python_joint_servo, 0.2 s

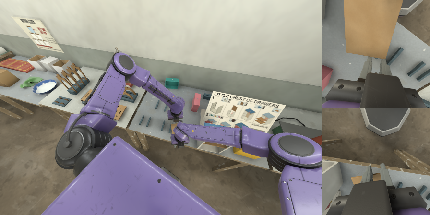R joints 90 -1 58 97 67 69 42, 330 67 82, 0 -1 -100, -62 79 -1, 24. L joints 103 30 41 101 -72 -54 -62, 458 169 86, 3 1 -100, -62 78 -1, 24. Torso joints 827. Base. Camera 96 40 774, 49 32 -81, 55 -83 1
right.servo_j([1.562, -0.021, 1.014, 1.691, 1.173, 1.209, 0.728])
right.gripper.move(0.024)
left.servo_j([1.798, 0.517, 0.709, 1.762, -1.256, -0.946, -1.085])
left.gripper.move(0.024)
torso.move(0.827)
base.move(0.000, 0.000, 0.000)

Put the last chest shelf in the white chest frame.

right.servo_j([1.569, -0.020, 1.016, 1.697, 1.159, 1.202, 0.743])
left.servo_j([1.800, 0.521, 0.712, 1.775, -1.249, -0.944, -1.083])
base.move(0.002, 0.000, 0.000)
